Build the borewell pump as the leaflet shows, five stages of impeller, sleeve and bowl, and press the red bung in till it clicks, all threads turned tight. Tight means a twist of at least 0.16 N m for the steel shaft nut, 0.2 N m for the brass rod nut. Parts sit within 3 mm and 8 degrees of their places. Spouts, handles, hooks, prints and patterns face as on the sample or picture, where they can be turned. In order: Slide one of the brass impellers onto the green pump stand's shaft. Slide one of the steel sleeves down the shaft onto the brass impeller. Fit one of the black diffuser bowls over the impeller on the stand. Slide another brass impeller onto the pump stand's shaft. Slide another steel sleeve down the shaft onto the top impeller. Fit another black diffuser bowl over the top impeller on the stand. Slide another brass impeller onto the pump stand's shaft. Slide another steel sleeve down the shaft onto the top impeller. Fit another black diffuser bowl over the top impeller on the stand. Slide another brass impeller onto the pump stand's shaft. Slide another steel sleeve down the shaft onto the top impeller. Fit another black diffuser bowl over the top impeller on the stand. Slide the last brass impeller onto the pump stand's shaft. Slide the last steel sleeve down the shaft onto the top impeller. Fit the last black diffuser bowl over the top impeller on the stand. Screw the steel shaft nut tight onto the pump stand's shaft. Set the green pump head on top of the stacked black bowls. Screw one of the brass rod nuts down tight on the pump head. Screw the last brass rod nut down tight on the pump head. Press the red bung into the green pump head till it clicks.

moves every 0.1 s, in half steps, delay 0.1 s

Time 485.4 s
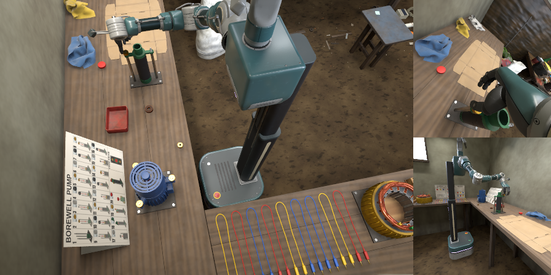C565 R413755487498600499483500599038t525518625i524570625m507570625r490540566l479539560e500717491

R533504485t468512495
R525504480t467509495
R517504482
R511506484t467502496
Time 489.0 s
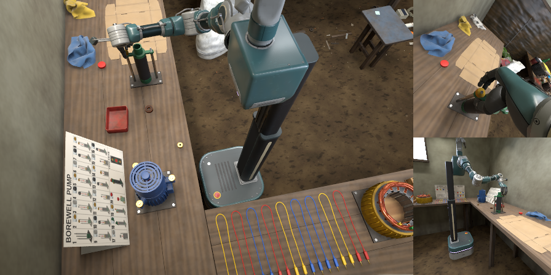C565 R416756478500600500481500598032t515523624i524570625m507570625r490540566l479539560e497720486

hold
R503498498500494500500t500502500i500497500m500498500e503490510
R503498498500460500500t500505500i499497500e525474538
R504498500500422500500t502524493i498488497m499489496r500500498l500500498
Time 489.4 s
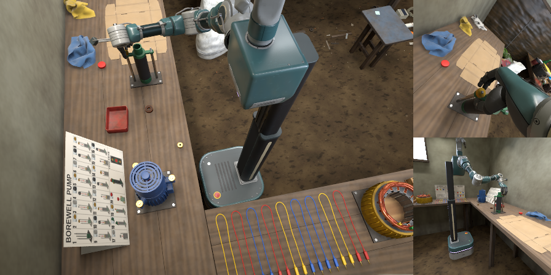C565 R416756478500600500471500596029t515525624i524568625m507570625r490540566l479539560e499718489

R504498500498402501500t500501500i500499500m500499500r500500501l501500500
R505496497498398501500t502516495i499491498m499491497r500500499l500500499
R503496498498398501500t498493502i501504501m500500501r500500501l500500501e552406574
R502496496498404501500t498492502m500501501
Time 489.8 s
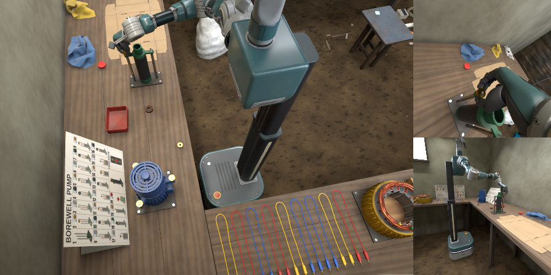C565 R416756478501600500416500554017t517532623i523564625m506566624r490540565l479539559e511703505

R501496497499438503500t497491502i501505501m501502502
R501496497499476503500t499496501i500502501
Rt500501500
Ri500499500m500499500
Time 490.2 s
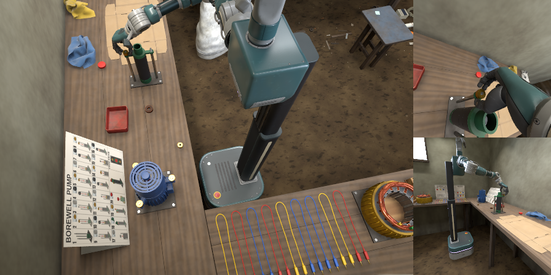C565 R416756478500600500404500528029t514524625i524568626m507568626r490540566l478539560e513695509

R502500499500500500500m500499499
hold
Rt500506500i500494500m500494500
R503498498m500495500
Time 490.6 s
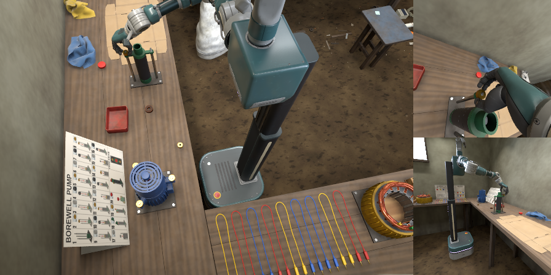C565 R416756478500600500404500528024t515527625i524566626m507566625r490540566l478539560e513695509

Rt500506500i500494500m500499500
Rt500500499i500493499
Ri500493500
Ri500496500
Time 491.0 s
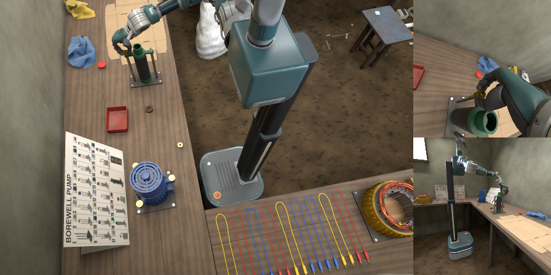C565 R416756478500600500404500528019t515528625i524559626m507567626r490540566l478539560e513695509

Rt501514497i499496499m499493498r500500499l501500499
Rt502523493i498494496m499489496r500500497l501500497
Rt502521494m499490496
Rt501521493i498492496m500488495r500500497l501500497
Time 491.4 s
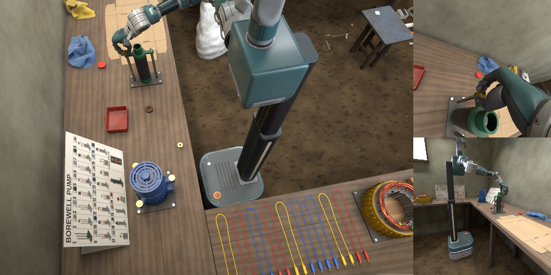C565 R416756478500600500404500528013t516533624i524557625m506566626r490540563l479539557e514695509

R503498501500508500500t500522492i498491497m500486494r500500497l501500497
R502498503500522500500t500524491i498490497m500485494
R502498503500534500500t501527489i498490496m499484493r500500497l500500498
R505498504502540499500r500500497l500500498
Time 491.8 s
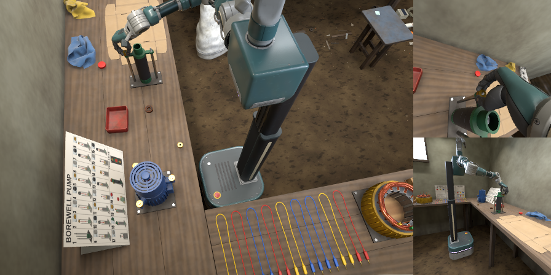C565 R416756478500600499409500541012t517534624i524555624m507566626r490540560l479539554e513699507

R505498504502532499500t500527489i498490496m499483493
Rm499482492r500501498l500501498
R507498503500506500500
hold
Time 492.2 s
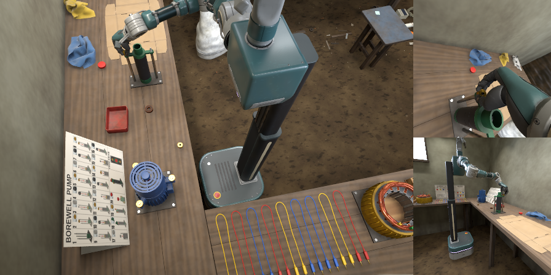C565 R416756478500600499415500553011t517534624i524555624m506566626r491541558l479540552e511703505

Rt499526489r499501499l500501499
Rt499514495i498495498m500490496r500500499
R506500506t500499500i500499500m500499500r500499500l500500501
R507500508i500501500m500501500r500499501l500499501
Rt500499500i500501500m500501500r500500501
Rt499499500i500502500m500502500
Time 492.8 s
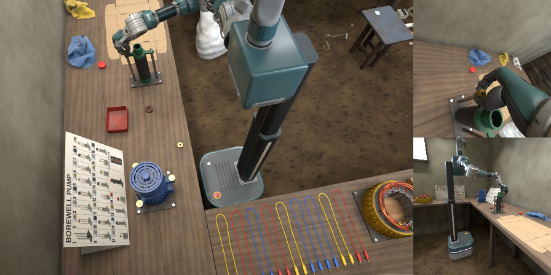C565 R416756478500600499415500553015t518532624i525557625m506568626r490540558l478540552e512703505

R505500504t499498500i499501500m500503500
Rt498493499i499509499m500506499r500500502l501500502
Rt497492499i499511499m500503499r500500504l501499504
Rt497493500i499510499m500500499l500499503
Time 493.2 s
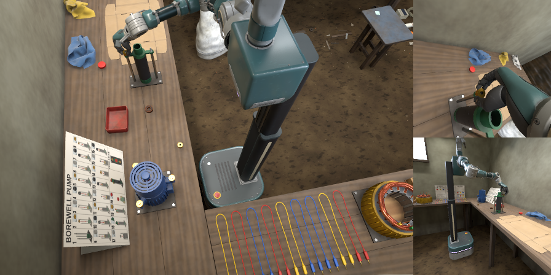C565 R416756479500600499416500554025t517528624i525564625m506572625r490540559l479540553e512703505

Rt498498500i499505500m500497500r500500502
R502498496501484502500t499501501i499500501r500500502l500500502
R503498498500454500500m500498500
R504498500500448500500i500498500m500499500r500500502
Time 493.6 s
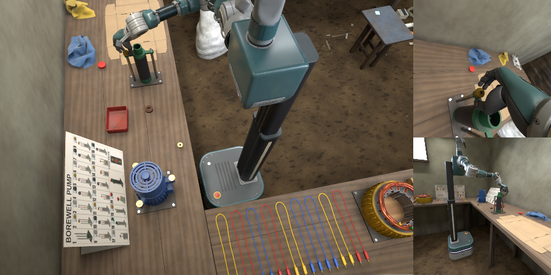C565 R416756479500600500412500547031t515524624i524571625m506570625r491540562l478539557e513699508

R503496501500468500500r500500502l501500502
R503498498i500499500
Rr500500502l500500502e499490503
hold
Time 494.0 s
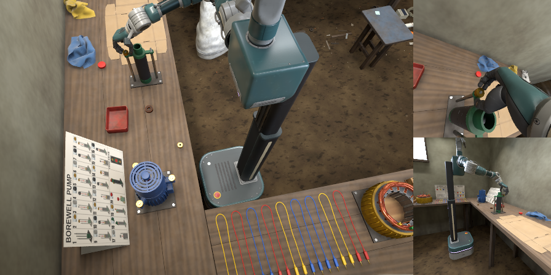C565 R417756479500600500404500528029t515525625i524569625m506569625r491540565l479539559e514694510

hold
hold
hold
hold
R505498501
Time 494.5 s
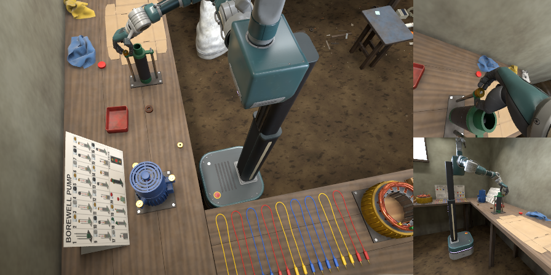C565 R417756479500600500404500528029t515525625i523569625m506569625r491540566l478539560e514693510

R507498503
hold
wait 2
Rt500506500m500495500
hold
